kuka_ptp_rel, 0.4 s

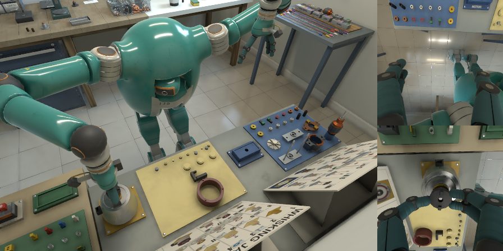R joints 112 91 -82 106 -77 86 37, 487 -345 111, -1 -1 -100, -100 -4 1, 30, tips 0 -25 129, 12 23 130, -12 22 130. L joints 110 116 -38 135 -43 108 -32, 258 314 274, 0 0 -100, 0 -100 0, 126, tips 0 75 145, 12 -74 147, -12 -74 147. Torso joints 390. Base. Camera 849 -295 709, -61 32 -72, 46 89 1

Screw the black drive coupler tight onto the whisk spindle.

R: PTP_REL {A1 2.13, A2 0.23, A3 -2.86, A4 0.04, A5 0.37, A6 -0.91, A7 43.00}
R: GRIP(15.8)
L: PTP_REL {A1 -0.03, A2 0.00, A3 -0.03, A4 0.04, A5 -0.02, A6 -0.05, A7 0.00}
